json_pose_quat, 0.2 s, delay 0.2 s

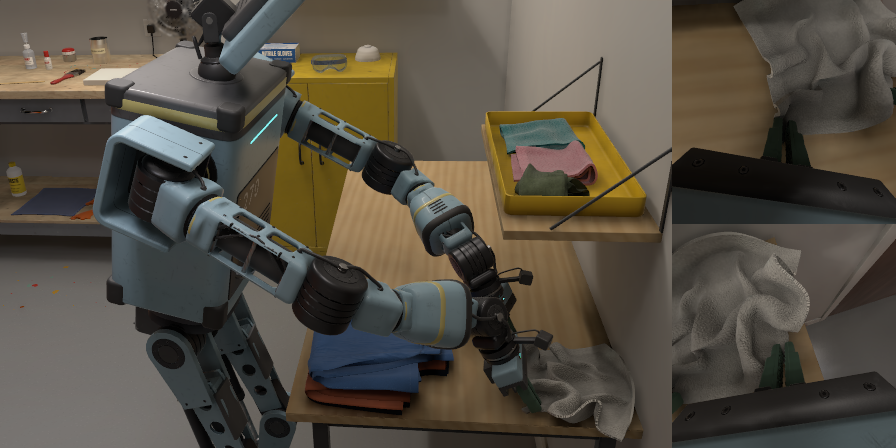R 649 -171 818, 51 0 -86, 0 -100 0, 5. L 614 0 818, 47 -14 -87, -28 -96 0, 7. Base. Camera 547 -1255 1717, -21 87 -45, 98 21 -4
{"right": {"position": [0.649, -0.171, 0.818], "rotation": [0.002, -0.965, -0.001, -0.262], "gripper": 0.005}, "left": {"position": [0.614, 0.000, 0.818], "rotation": [0.038, 0.957, -0.138, 0.252], "gripper": 0.007}, "base": [0.000, 0.000, 0.000]}

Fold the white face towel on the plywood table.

{"right": {"position": [0.639, -0.172, 0.832], "rotation": [0.003, -0.966, -0.018, -0.257], "gripper": 0.007}, "left": {"position": [0.606, 0.007, 0.831], "rotation": [0.037, 0.958, -0.138, 0.249]}}
